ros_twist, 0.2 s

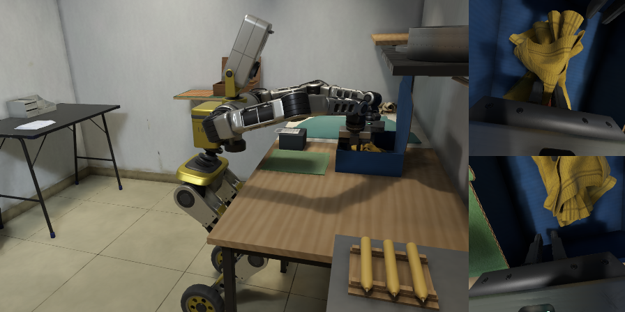R 511 11 812, 1 18 -98, 100 1 1, 18. L 564 143 801, 0 -30 -95, -100 -3 1, 15. Base. Camera 526 -1364 1307, -32 88 -34, 94 33 -4

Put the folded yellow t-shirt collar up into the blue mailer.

right_twist: {linear: {x: 0.008, y: -0.009, z: 0.002}, angular: {x: -0.07, y: 0.04, z: -0.04}}
right_gripper: {position: 0.018}
left_twist: {linear: {x: -0.001, y: 0.009, z: 0.002}, angular: {x: 0.03, y: 0.00, z: 0.00}}
left_gripper: {position: 0.009}
cmd_vel: {linear: {x: 0.000, y: 0.000}, angular: {z: 0.00}}
